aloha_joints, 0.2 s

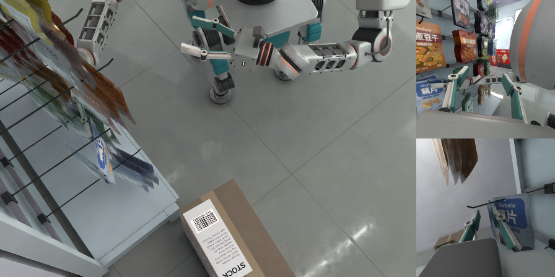R joints -6 18 55 113 -23 43 55, 441 -658 697, 98 -6 18, -6 -100 -3, 32. L joints 96 -14 -69 95 121 -52 -49, 334 -342 830, -60 -79 6, -79 59 -19, 90. Torso joints 7. Camera 987 -551 1798, -35 13 -93, 37 93 -1
[1.678, -0.243, -1.201, 1.655, 2.116, -0.911, -0.858, 0.62, -0.110, 0.308, 0.953, 1.978, -0.406, 0.742, 0.964, 0.22, 0.007]

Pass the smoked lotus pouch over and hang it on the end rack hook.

[1.678, -0.243, -1.201, 1.656, 2.116, -0.911, -0.858, 0.62, -0.113, 0.303, 0.955, 1.978, -0.407, 0.749, 0.960, 0.27, 0.007]
